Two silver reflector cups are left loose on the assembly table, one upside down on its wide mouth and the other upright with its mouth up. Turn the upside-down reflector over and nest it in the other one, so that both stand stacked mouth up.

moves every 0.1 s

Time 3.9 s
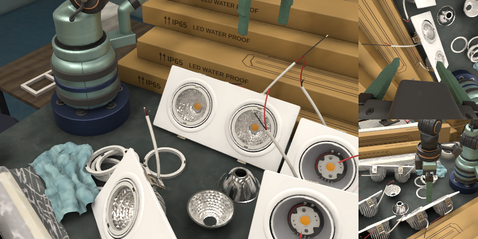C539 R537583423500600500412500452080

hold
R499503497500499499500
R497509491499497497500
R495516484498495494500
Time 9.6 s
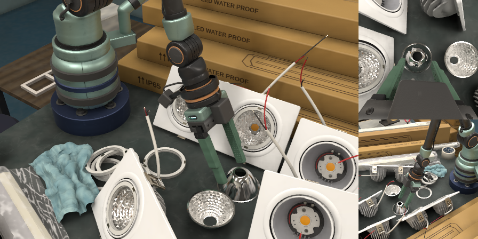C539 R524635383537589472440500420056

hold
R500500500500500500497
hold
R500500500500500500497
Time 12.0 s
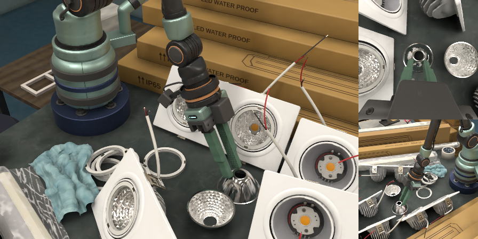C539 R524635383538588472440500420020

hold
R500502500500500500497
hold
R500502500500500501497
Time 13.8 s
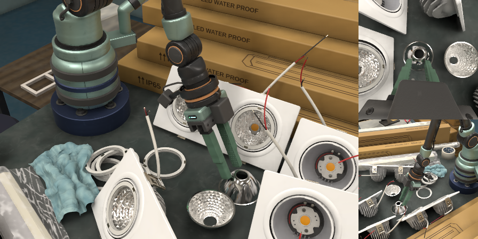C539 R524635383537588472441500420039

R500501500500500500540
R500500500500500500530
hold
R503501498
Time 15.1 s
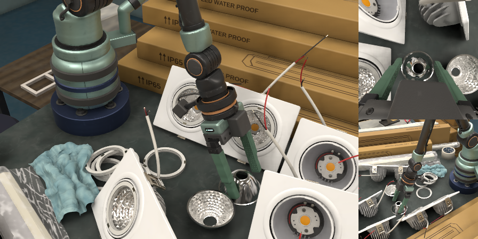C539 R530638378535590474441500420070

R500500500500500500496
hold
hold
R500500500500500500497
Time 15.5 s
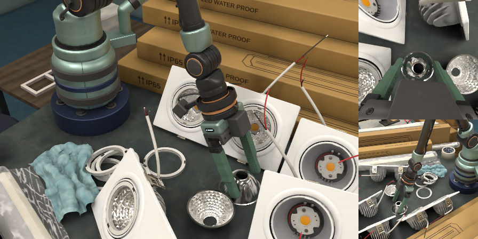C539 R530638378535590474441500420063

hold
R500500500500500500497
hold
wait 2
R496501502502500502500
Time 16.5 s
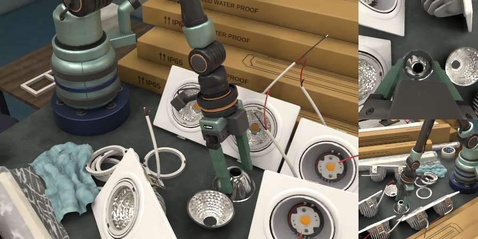C539 R526638381525595482440500420061

R481502511510501513500
R485502509508500511497
R489502506506500508510
R494501503503500504509
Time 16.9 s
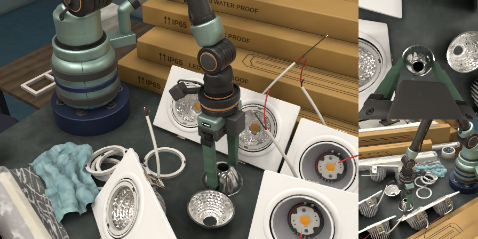C539 R520639385509599493440500420061

R498501501
hold
R500500500500500501500
R497501503502500503500
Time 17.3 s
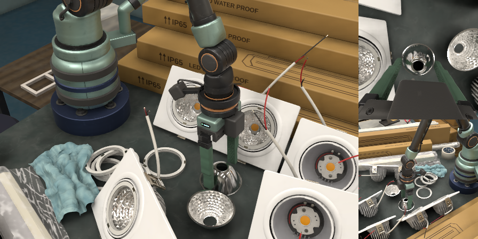C539 R519639385508599494440500420070

R493501505504500505500
R495500504503500504500
hold
R500500500
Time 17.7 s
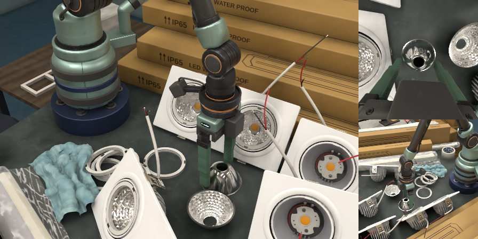C539 R517639387503600498440500420070

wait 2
R504500498
R507500496500500500497
R506500496
hold
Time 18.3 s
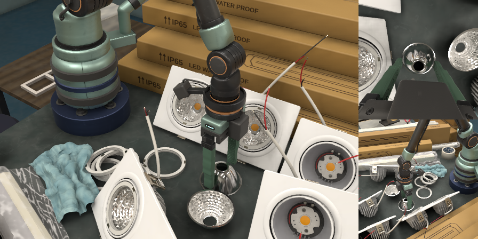C539 R519639385503600498440500420067

R500500500500500500497
hold
R500500500500500500497
hold
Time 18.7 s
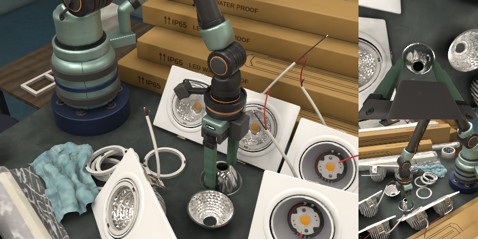C539 R519639385503600498440500420062

R500500500500500500497
hold
hold
R500501500500500500497
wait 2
R499499501
R498496502
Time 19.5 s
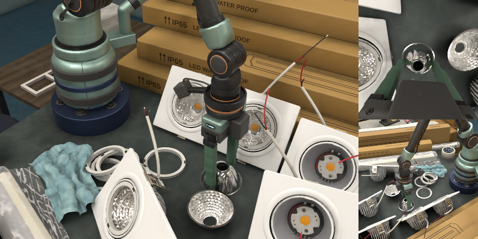C539 R519638385503600498440500420059

R495494503501500501497
R494494504501500502497
R496496503501500501497
R498498502500500501497
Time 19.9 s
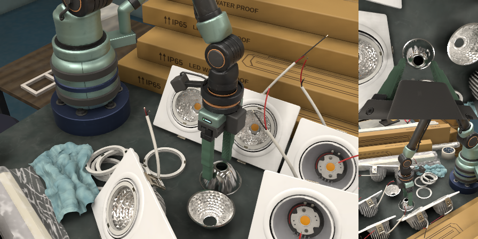C539 R517636387501600499440500420052

R500500500500500500497
R500500500500500500497
R500500500500500500497
R500500500500500500497
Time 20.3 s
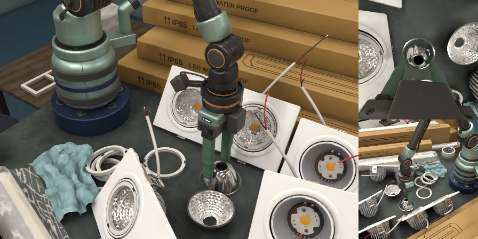C539 R517636387501600499440500420046

R500500500500500500497
R500500500500500500497
hold
R500501500500500500497
R500501500500500500526
hold
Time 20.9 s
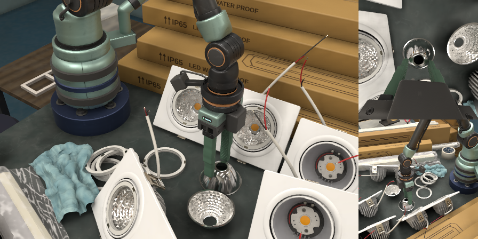C539 R517636387501600499440500420042

hold
hold
R500500500
hold
R501502499500503499500
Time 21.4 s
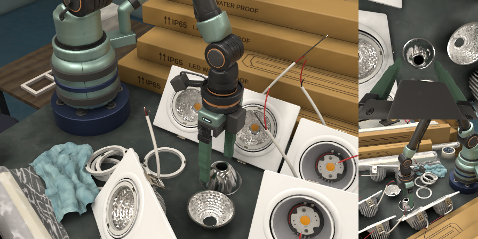C539 R517636387501600499440500420070

R504507497499508498500
R506509496499510498500
R505507497499509498500
R503504498499506498500
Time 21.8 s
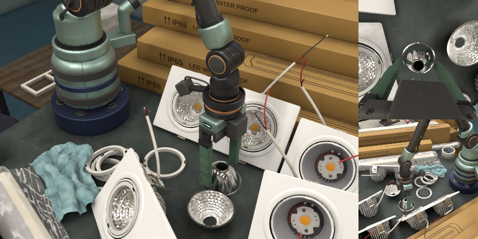C539 R519639386504600497431501428070

hold
hold
hold
R500500500500500500497
hold
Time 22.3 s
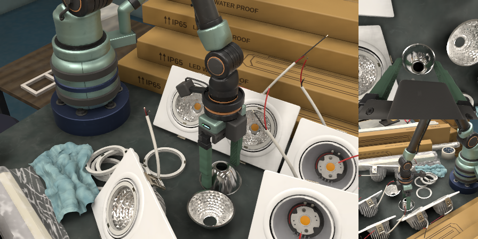C539 R519640385504600497429501430067

hold
R500500500500500500497
hold
R500500500500500500497
hold
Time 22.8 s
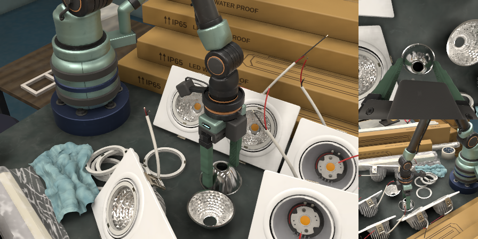C539 R519640385505600497429501430065

R500501500500500500497
R499501501501500501500
R496501503502500502497
R494502504502500503500
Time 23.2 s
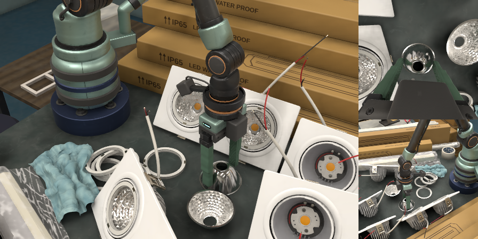C539 R519639386503600497429501429063

R493502505502500503497
R494502505502500503500
R497502503501500502497
hold
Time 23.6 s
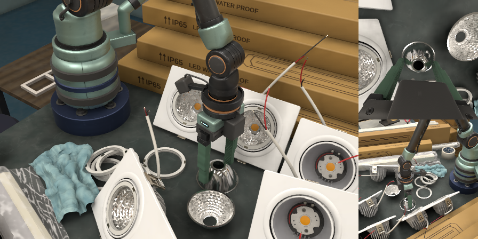C539 R517639387500600500429500429061

hold
R499502501500500500497
R499501501
hold
R499500501
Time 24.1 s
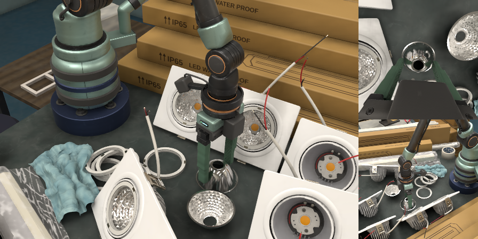C539 R517639387500600500429500429061

hold
R500500500
R500500500500500500497
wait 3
R501501500500500500497
hold
hold
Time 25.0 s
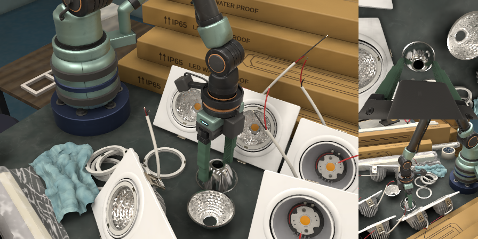C539 R517639387500600500429500430059

R500501499
R500501499500500500496
R500501500500500500509
hold
R500501500500500500497
R500500500500500500509
R500499500
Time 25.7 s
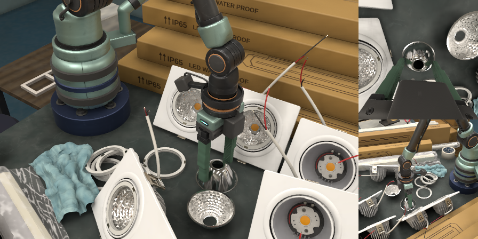C539 R517638387500600500429500429059

hold
R500499500500500500497
R500500500500500500496
hold
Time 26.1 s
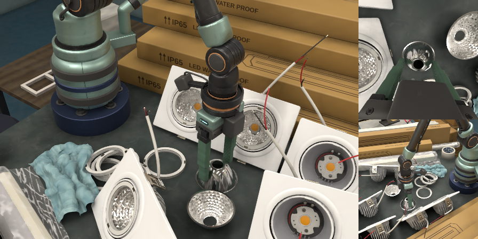C539 R517638387500600500429500429057

hold
R500500500500500500509
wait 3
R500500500
hold
R500499500
hold
hold
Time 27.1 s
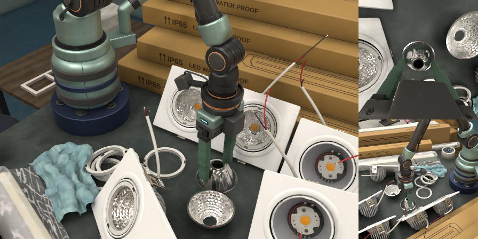C539 R517638387500600500429500429056

R500500500500500500497
R500500500500500500496
hold
hold
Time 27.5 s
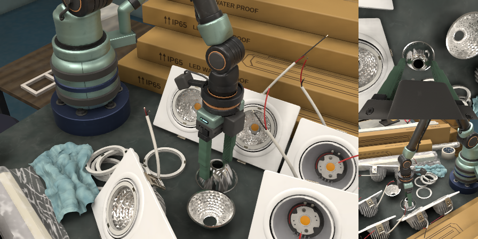C539 R517637387500600500429500429053

R500500500
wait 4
R500501500500500500516
hold
hold
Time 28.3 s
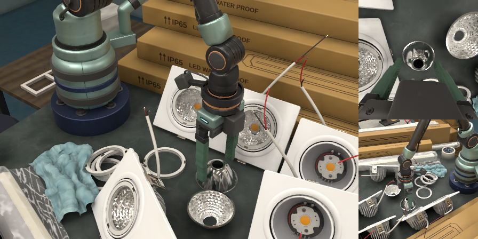C539 R517637387500600500429500429068

hold
hold
R501503499
R502507498500500500497
hold
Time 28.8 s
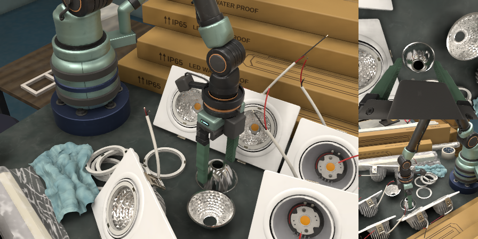C539 R517639387500600500429500429068

hold
R500500500500500500497
hold
R500500500500500500497
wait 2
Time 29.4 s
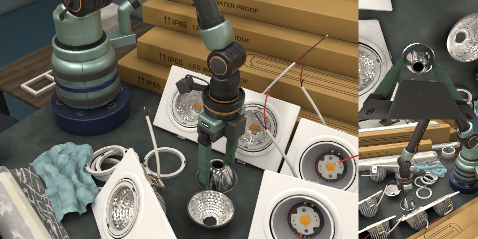C539 R517639387500600500429500429061

R500501500500500500497
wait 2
R500500500
R500499500
hold
R500499500
R500499500500500500497
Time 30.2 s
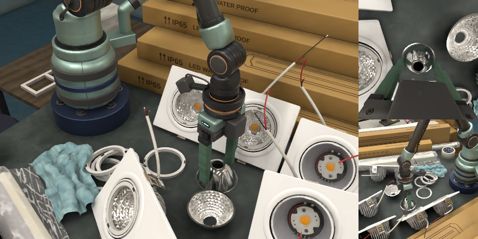C539 R517639387500600500429500429060

hold
R500500500500500500497
hold
R500501500500500500497
hold
hold
R500500500
hold
hold
R500500500
hold
hold
R500500500500500500497
hold
R500500500
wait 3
R500499500500500500497
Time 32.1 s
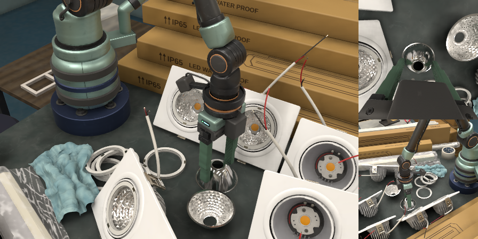C539 R517638387500600500429500429058

hold
hold
R500501500500500500497
hold
hold
R500500500500500500497
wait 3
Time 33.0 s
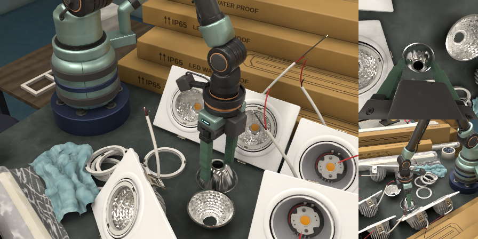C539 R517638387500600500429500429056

hold
R500500500500500500497
hold
R500501500500500500497
hold
R500501500500500500507
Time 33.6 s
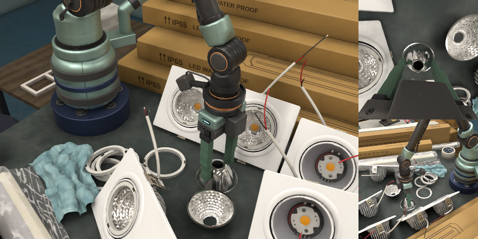C539 R517637386500600500429500429054

hold
hold
hold
hold
R500497500500499499500
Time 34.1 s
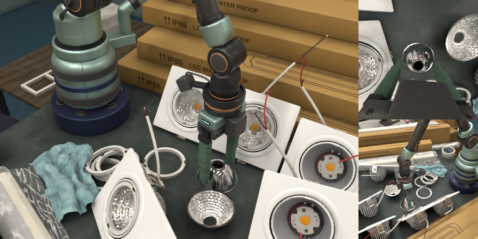C539 R517638387500600500429500429062

R499493500499498498496
R498489499495497494500
R497488496492496490478
R495491493489496487500
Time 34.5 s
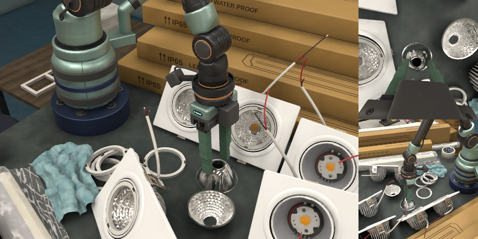C539 R516633385511599492433501426040

R494495490488497487490
R495499491489498489500
R496501494492499492500
R497502497495499495500
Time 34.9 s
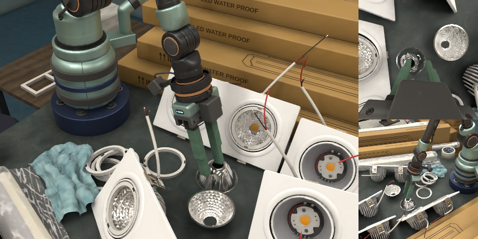C539 R515633383525595479435500424030

hold
R500500499500500500500
hold
hold
